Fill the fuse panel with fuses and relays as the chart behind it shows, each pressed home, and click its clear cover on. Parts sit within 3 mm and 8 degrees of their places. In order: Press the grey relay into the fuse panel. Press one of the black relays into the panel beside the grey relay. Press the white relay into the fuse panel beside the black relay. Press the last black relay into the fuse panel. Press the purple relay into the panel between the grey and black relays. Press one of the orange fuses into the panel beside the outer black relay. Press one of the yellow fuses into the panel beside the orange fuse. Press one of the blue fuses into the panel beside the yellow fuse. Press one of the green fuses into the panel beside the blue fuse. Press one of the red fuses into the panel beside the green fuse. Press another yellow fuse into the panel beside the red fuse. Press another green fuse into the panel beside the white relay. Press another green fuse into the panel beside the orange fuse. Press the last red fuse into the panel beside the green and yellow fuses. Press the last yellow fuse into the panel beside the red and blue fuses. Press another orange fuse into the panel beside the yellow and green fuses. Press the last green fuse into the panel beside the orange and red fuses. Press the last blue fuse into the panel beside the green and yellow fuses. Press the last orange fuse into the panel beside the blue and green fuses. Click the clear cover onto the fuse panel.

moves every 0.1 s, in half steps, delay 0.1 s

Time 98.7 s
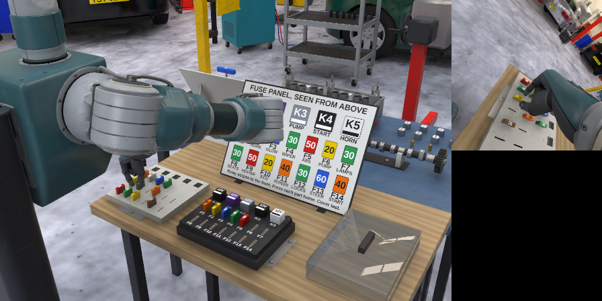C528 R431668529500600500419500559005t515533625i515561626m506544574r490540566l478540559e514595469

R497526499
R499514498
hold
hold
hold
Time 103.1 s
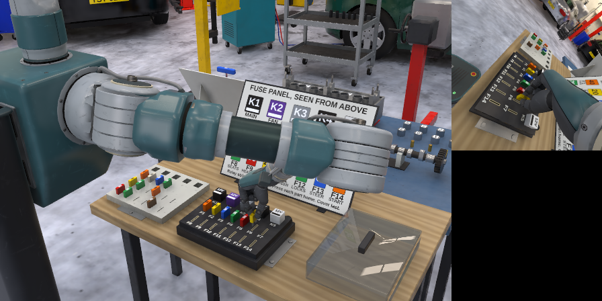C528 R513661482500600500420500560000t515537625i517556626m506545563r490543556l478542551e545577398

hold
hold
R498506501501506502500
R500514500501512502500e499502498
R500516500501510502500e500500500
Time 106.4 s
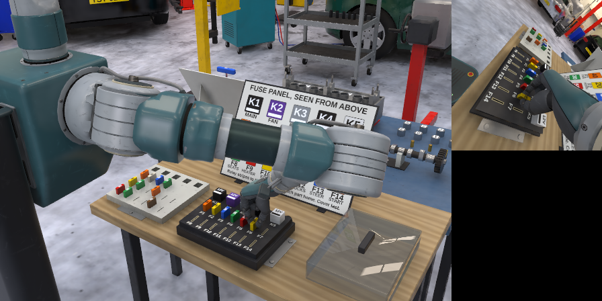C528 R514666482499600501423498564001t515536624i517559626m506545563r490543556l478542551e545578398

R448464549500498500500t500496500i499503499r500499503l500499503e506492546
R427476570i499502500m500499508r500498507l501498506e506500577
R420488578500498500500i499500500m500500505l500500504e502502592
R415498578499498498500m500501504r500500504
R418498579499496498500m500500502r500500502l500500502
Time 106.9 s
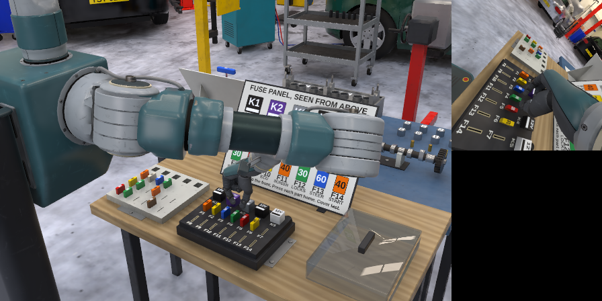C528 R502660495499600500423499563006t515532624i516562626m507544570r490541562l478540556e546577412

R417500577m500500502r500500502
R416498580502498499500m500500502e477508600
R416498580502498499500m500500502l501500501e469508601
R416498580r500499501e462508600
R417500577500496500500e456508594
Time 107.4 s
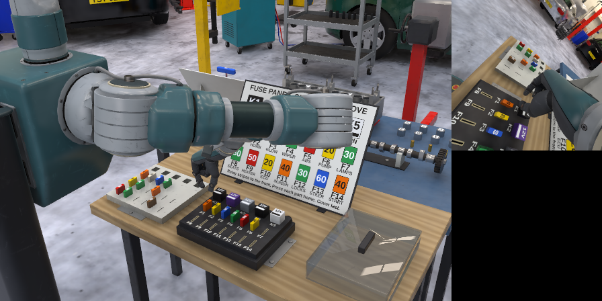C528 R479659518500600500421500561006t515532624i515562625m507544573r490541565l479540558e538580443

R417500577l500499501
R418502579502498499500
R419508576502498499500
R429522569
R441534557e437530559
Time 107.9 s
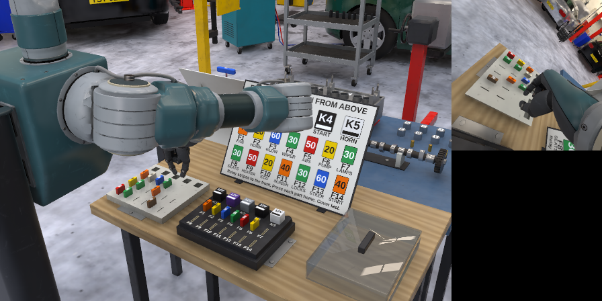C528 R461660536500600500420500559006t515532624i515562625m507544574r490540566l479539560e526583461

R462546536
R480548518
R493540503
R498526501
R499514498
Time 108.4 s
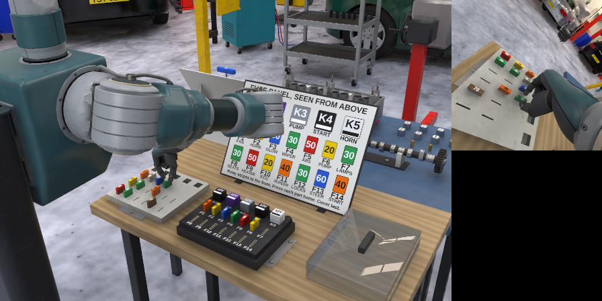C528 R452671544500600500419500559006t515532624i515562625m507544574r490540566l479539560e515592470

R497506499
hold
hold
hold
R496500497t500503500i501495500
R496502497
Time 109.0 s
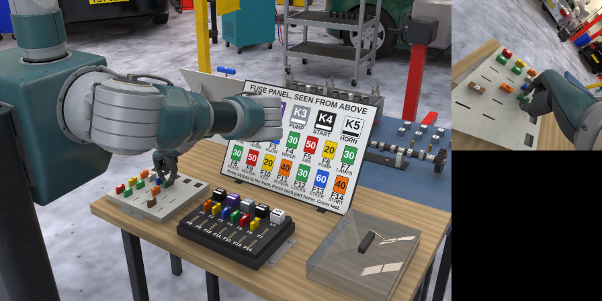C528 R452673544500600500419500559005t515533624i516561626m507544574r490540566l479539560e515592469

Rt500503500i501495500
Rt499503500i500495500
Ri500499500
Rt500501500i500497499
Rt501505498i501493497m500500499r500501498l500501499
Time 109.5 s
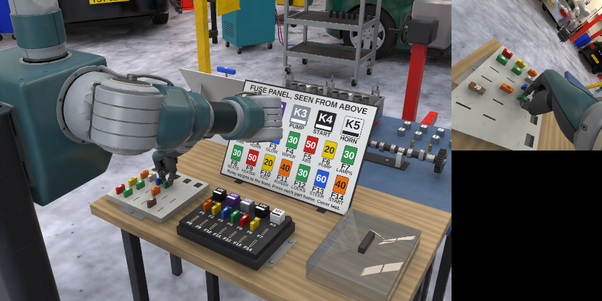C528 R452673544500600500420500559000t515535624i516557626m507544574r490540566l479539560e515592469

R497498499t501509497i502489496m500500497r500500497l501500497
R497482499l501501497
R500460496t501509497m500500497r500500497
R512434483m500500497r500500497l501500498e531452492
R528422467t501509497m500500497l500500498
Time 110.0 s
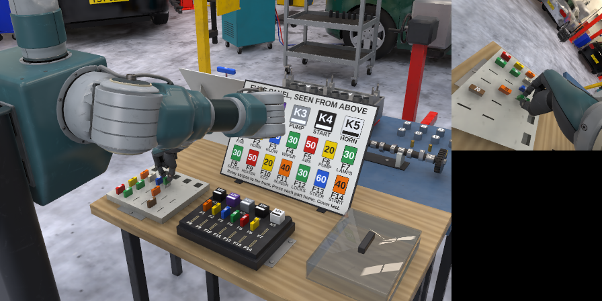C528 R453666543500600500419500559000t515536624i516555625m507544570r490540562l479540556e518587469

R552432446m500500497r500500497l500500498
R569458427
R578480418m500500497r500500497l500501498e566480415
R580494417e559486410
R580500417e551492407
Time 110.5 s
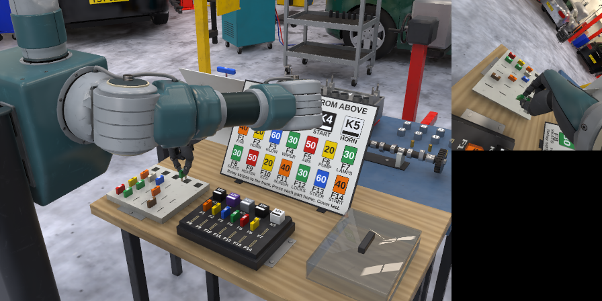C528 R471655526500600501420499559000t515536624i517555625m507544565r491540558l479540553e535578450

R579502416m500501497r499501499l500501498e546494401
R581500415
R582500416
R582500416r500501499
R580500417e517490397
